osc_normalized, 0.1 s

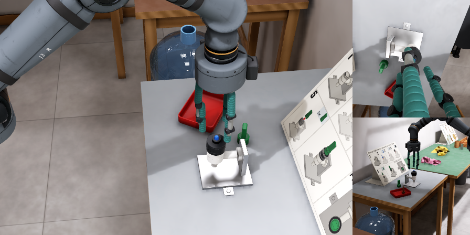R 649 115 157, 3 -1 -100, -61 -80 -1, 54. Camera 485 -597 936, 7 69 -72, 99 -11 -1

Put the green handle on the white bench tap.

[0.026, 0.043, 0.009, -0.053, -0.050, 0.082, 0.31]
